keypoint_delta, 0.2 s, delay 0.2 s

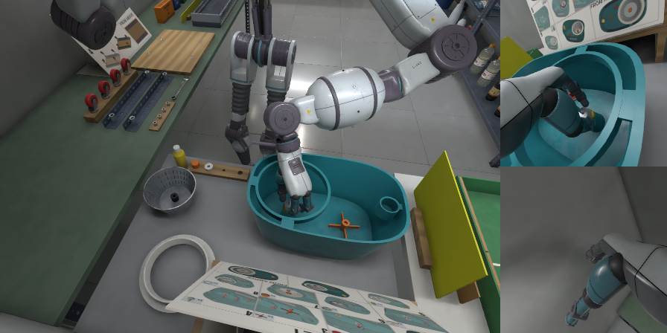R -293 -30 386, 30 43 -85, -92 -11 -37, 119, tips 21 -14 152, 30 130 154, 6 130 155. L 98 662 397, -2 100 -2, -46 0 89, 25, tips 27 -35 153, 31 -83 155, 1 -77 154. Camera 749, -2 78 63, 100 2 0

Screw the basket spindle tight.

R500500500t500500500 L500500500510500480489500520t498489499i498508499m505505499
